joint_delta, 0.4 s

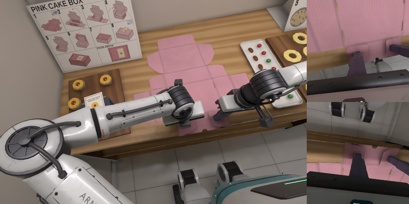R joints 95 21 -106 113 -92 65 -88, 359 3 21, 1 18 -98, 0 98 18, 0. L joints 105 46 -119 125 91 -59 75, 358 137 19, 0 -18 -98, 0 -98 18, 0. Torso joints 325. Base. Camera 209 248 627, 41 0 -91, -17 -98 -8

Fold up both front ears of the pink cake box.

R554496547496584561491501 L571501535506588432485501 B500500500
